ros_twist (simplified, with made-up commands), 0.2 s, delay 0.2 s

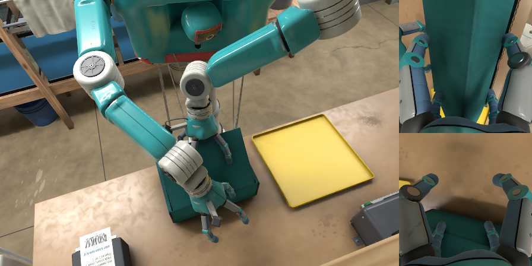R 601 47 82, 22 40 -89, -36 -82 -45, 104, tips 0 -59 123, 59 0 123, 0 58 123, -60 0 123. L 449 3 133, 30 0 -95, -39 -91 -12, 126, tips 0 71 122, 70 0 123, 0 -72 122, -64 0 125. Base. Camera 838 28 753, -59 -4 -80, 2 100 -7

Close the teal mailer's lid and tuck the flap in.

right_twist: {linear: {x: 0.000, y: 0.000, z: 0.000}, angular: {x: 0.00, y: 0.00, z: 0.00}}
right_gripper: {position: 0.104}
right_thumb: {thumb_x: 0.000, thumb_y: 0.000, thumb_z: 0.000}
right_index: {index_x: 0.000, index_y: 0.000, index_z: 0.000}
right_middle: {middle_x: 0.000, middle_y: 0.000, middle_z: 0.000}
right_ring: {ring_x: 0.000, ring_y: 0.000, ring_z: 0.000}
left_twist: {linear: {x: 0.004, y: -0.007, z: -0.021}, angular: {x: 0.08, y: 0.28, z: -0.09}}
left_gripper: {position: 0.114}
left_thumb: {thumb_x: 0.000, thumb_y: -0.005, thumb_z: 0.005}
left_index: {index_x: 0.000, index_y: 0.000, index_z: 0.000}
left_middle: {middle_x: 0.000, middle_y: 0.008, middle_z: 0.000}
left_ring: {ring_x: -0.009, ring_y: 0.000, ring_z: -0.003}
cmd_vel: {linear: {x: 0.000, y: 0.000}, angular: {z: 0.00}}
